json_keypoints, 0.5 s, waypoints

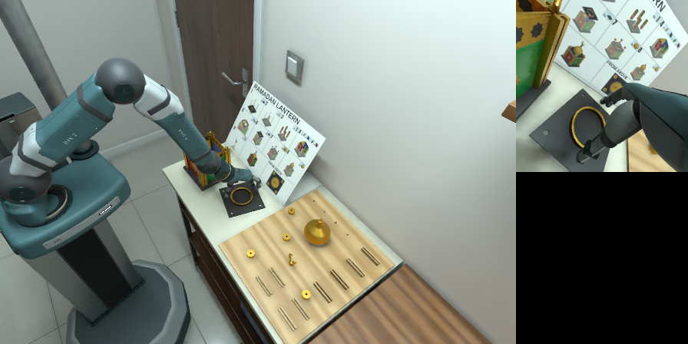R 282 515 46, 0 0 -100, 42 91 0, 96, tips 16 -10 124, 23 99 126, 6 104 126. Base. Camera 794 -14 943, -43 52 -73, 75 66 3
{"arm": {"points": [281.5, 515.0, 166.1, 257.4, 462.3, 46.0, 305.9, 567.6, 46.1], "thumb": [15.6, -10.2, 123.7], "index": [23.3, 99.3, 126.3], "middle": [6.5, 104.1, 125.6]}, "base": [0.0, 0.0, 0.000]}

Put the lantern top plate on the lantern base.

{"arm": {"points": [281.5, 514.1, 139.2, 257.3, 461.8, 19.0, 305.5, 567.2, 19.4], "thumb": [15.5, -10.2, 123.9], "index": [23.7, 103.6, 124.7], "middle": [6.4, 104.9, 125.6]}, "base": [0.2, 0.0, 0.000]}
